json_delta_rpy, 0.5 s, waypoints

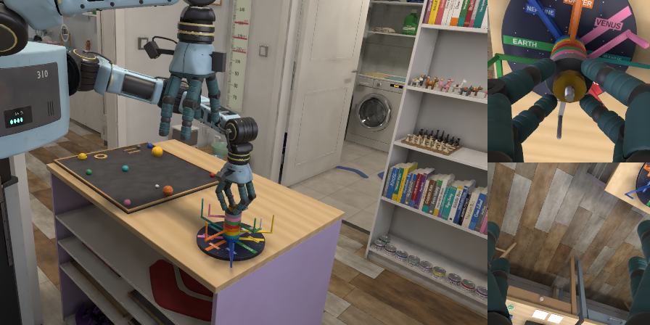R 563 -93 1219, 0 0 -100, 0 100 0, 112, tips 19 -66 131, 19 66 131, -19 66 131, -19 -66 131. L 556 243 897, 0 0 -100, -96 28 0, 20, tips 19 18 131, 19 -18 131, -19 -19 131, -19 18 131. Base. Camera 832 -709 1400, -25 90 -35, 95 30 9

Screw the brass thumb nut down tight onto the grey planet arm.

{"right": {"position": {"x": -0.1, "y": 0.0, "z": 0.0}}, "left": {"position": {"x": -0.7, "y": 0.6, "z": 0.0}, "rotation": {"roll": 0.0, "pitch": 0.1, "yaw": 22.5}, "thumb": {"thumb_x": 0.0, "thumb_y": -0.3, "thumb_z": -0.1}, "index": {"index_x": 0.0, "index_y": 0.4, "index_z": -0.1}, "middle": {"middle_x": 0.0, "middle_y": 0.4, "middle_z": -0.1}, "ring": {"ring_x": 0.0, "ring_y": -0.2, "ring_z": 0.1}}, "base": {"forward": 0.1, "left": 0.0, "turn_left": 0.0}}
